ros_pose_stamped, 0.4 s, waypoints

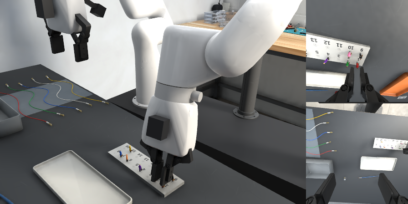R 452 -207 247, 0 0 -100, 0 100 0, 89. L 447 76 55, 25 4 -97, -15 99 0, 13. Camera 798 375 426, -66 -61 -43, -68 74 0
right_pose: {position: {x: 0.4519, y: -0.2066, z: 0.2466}, orientation: {x: 0.000, y: 1.000, z: 0.000, w: 0.000}}
right_gripper: {position: 0.0890}
left_pose: {position: {x: 0.4468, y: 0.0764, z: 0.0547}, orientation: {x: -0.075, y: 0.989, z: 0.010, w: 0.130}}
left_gripper: {position: 0.0130}

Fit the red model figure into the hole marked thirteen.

right_pose: {position: {x: 0.4521, y: -0.2063, z: 0.2466}, orientation: {x: 0.000, y: 1.000, z: 0.000, w: 0.000}}
left_pose: {position: {x: 0.4463, y: 0.0776, z: 0.0457}, orientation: {x: -0.076, y: 0.989, z: 0.010, w: 0.129}}
